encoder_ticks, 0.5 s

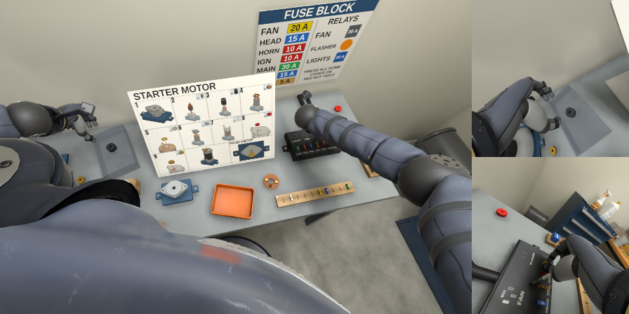R joints 62 6 -99 55 32 -92 128, 605 -131 49, 9 -15 -98, 44 -88 18, 0, tips 14 42 123, 16 54 125, 7 45 63, -10 43 56, -22 41 51. L joints 71 115 -113 120 25 -37 87, 276 574 160, 0 0 -100, -75 -66 0, 44, tips 15 -17 124, 23 -77 125, 6 -76 125, -10 -40 66, -21 -39 60. Torso joints 857. Base. Head 23 63. Camera 105 25 708, 42 18 -89, 39 -92 0
2750,2111,920,2677,2412,1002,3510,0,14,42,123,16,54,125,7,45,63,-10,43,56,-22,41,51,2853,3362,768,3418,2332,1629,3041,44,15,-17,124,23,-77,125,6,-76,125,-10,-40,66,-21,-39,60,857,0,0,2048,2308,2765

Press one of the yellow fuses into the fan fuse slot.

2736,2099,916,2643,2413,1026,3503,0,21,73,106,24,22,105,7,45,63,-10,43,56,-21,41,51,2852,3357,772,3417,2338,1624,3039,44,15,-17,124,23,-77,125,6,-75,125,-10,-40,67,-21,-39,60,856,0,0,2048,2307,2764
